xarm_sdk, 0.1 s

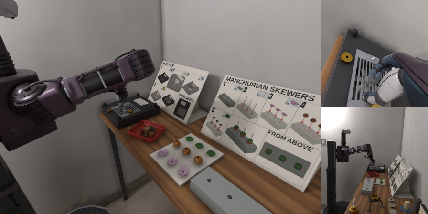R 465 -17 97, 0 0 -100, 68 73 0, 36, tips 13 15 105, 20 64 106, 6 64 105, -8 34 55, -18 33 50. Base. Camera -71 -706 491, 71 55 -44, 59 -81 -5
arm.set_servo_cartesian([465.3, -17.2, 97.4, -179.9, 0.2, 136.9])
arm.set_gripper_position(382)
arm.move_thumb(12.5, 15.1, 104.7)
arm.move_index(20.3, 64.0, 105.5)
arm.move_middle(5.6, 63.8, 105.3)
arm.move_ring(-8.4, 33.6, 55.4)
arm.move_little(-18.1, 32.8, 49.8)
base.move(0.0, 0.0, 0.0)

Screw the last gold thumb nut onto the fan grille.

arm.set_servo_cartesian([454.2, 9.5, 97.0, -179.9, 0.2, 146.4])
arm.move_thumb(12.6, 14.8, 104.7)
arm.move_middle(5.6, 64.6, 105.4)
arm.move_ring(-8.5, 33.5, 55.4)
arm.move_little(-17.8, 32.8, 49.3)
